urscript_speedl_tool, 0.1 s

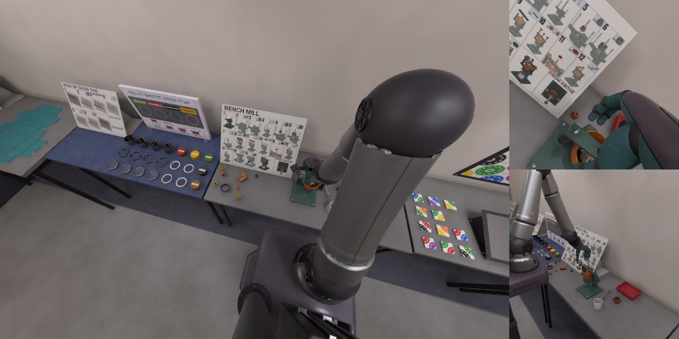R 233 671 385, -1 100 -1, 13 1 99, 61, tips 15 5 125, 24 80 126, 6 83 126, -10 40 66, -21 39 59. Base. Camera 1716, 0 85 52, 100 0 0

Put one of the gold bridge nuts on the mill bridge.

speedl(in_tool([0.215, -0.026, 0.102, 0.06, -0.04, -0.08]), a=5)
rq_move(121)
set_thumb([0.000, 0.059, -0.002])
set_index([0.000, 0.025, -0.001])
set_middle([0.000, 0.037, 0.000])
set_ring([0.000, 0.000, 0.000])
set_little([0.000, 0.000, 0.000])
set_base([0.000, 0.000, 0.00])
